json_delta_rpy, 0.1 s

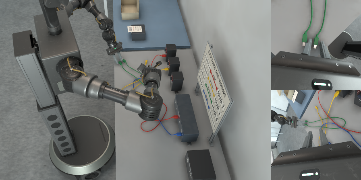R 500 -99 997, 18 73 -66, 61 -61 -50, 25. L 429 229 801, 17 -50 -85, -95 -33 0, 28. Base. Camera 68 -1086 2139, 22 59 -78, 94 -35 0

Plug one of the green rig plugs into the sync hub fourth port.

{"left": {"position": {"x": -0.2, "y": 0.4, "z": -0.2}, "grip": 0.00}}
